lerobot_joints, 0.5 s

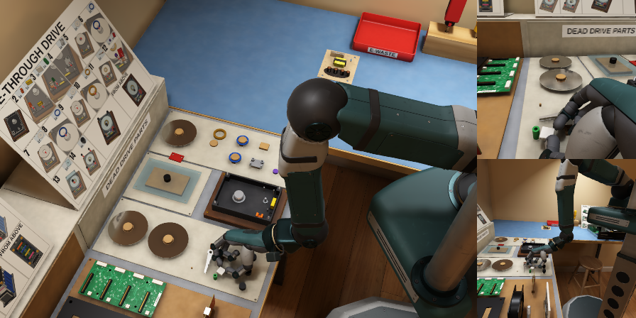R joints -67 68 122 -63 53, 218 463 10, -28 58 -76, 89 45 3, 3, tips 18 33 106, 18 59 108, 6 43 67. Torso joints 740. Base. Camera -340 606 1145, 59 -19 -79, -31 -95 0
{"j1.pos": -66.9, "j2.pos": 67.9, "j3.pos": 121.9, "j4.pos": -63.3, "j5.pos": 53.4, "grip.pos": 3, "thumb_x.pos": 18.0, "thumb_y.pos": 33.0, "thumb_z.pos": 106.2, "index_x.pos": 18.4, "index_y.pos": 59.2, "index_z.pos": 108.1, "middle_x.pos": 6.4, "middle_y.pos": 43.5, "middle_z.pos": 67.2, "t1.pos": 740.4, "forward.pos": 0.0, "left.pos": 0.0, "turn_left.pos": 0.0}

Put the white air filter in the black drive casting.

{"j1.pos": -66.8, "j2.pos": 66.6, "j3.pos": 122.6, "j4.pos": -62.8, "j5.pos": 52.1, "grip.pos": 1, "thumb_x.pos": 17.9, "thumb_y.pos": 34.0, "thumb_z.pos": 105.2, "index_x.pos": 18.5, "index_y.pos": 55.4, "index_z.pos": 106.5, "middle_x.pos": 6.4, "middle_y.pos": 44.2, "middle_z.pos": 66.9, "t1.pos": 740.4, "forward.pos": 0.2, "left.pos": 0.0, "turn_left.pos": 0.0}
